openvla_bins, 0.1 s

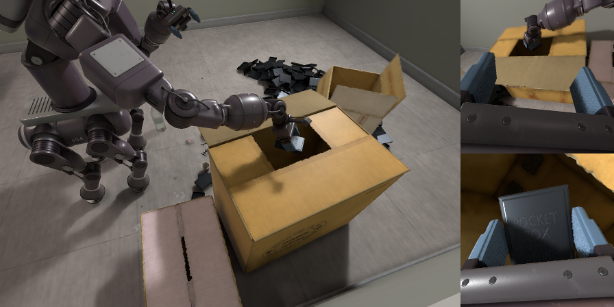R 258 -53 911, 54 66 52, -35 74 -58, 79. L -181 -541 929, 63 66 -42, -73 68 -3, 94. Camera 1254, 0 -62 -79

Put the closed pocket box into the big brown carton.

128 136 138 128 128 128 187 128 128 128 128 128 128 255
